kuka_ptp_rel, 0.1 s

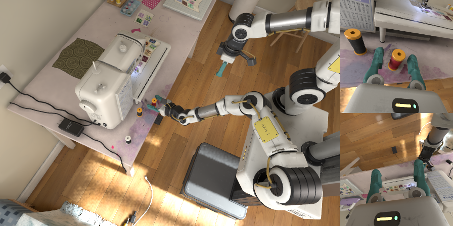R joints -8 -4 -10 129 -1 55 -1, 355 -191 316, 0 0 -100, 0 100 0, 72. L joints -64 95 -40 80 38 -38 -150, 580 -62 36, 92 -19 -34, -20 -98 0, 52. Torso joints 691. Camera 413 401 950, 7 -44 -90, -91 -39 12

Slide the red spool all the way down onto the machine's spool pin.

L: GRIP(19.1)
